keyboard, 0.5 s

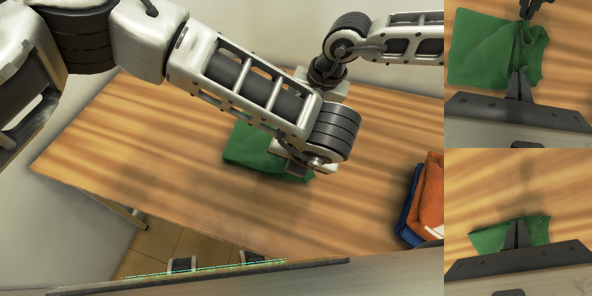R 198 393 348, -4 100 7, 91 6 -42, 3. L 154 390 224, 13 92 37, 91 3 -40, 4. Base. Head -6 57. Camera 1250, 0 84 54, 100 0 0

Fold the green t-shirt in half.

R> d4 f12 k1 l2 x3 L> d5 f12 k1 l3 x2
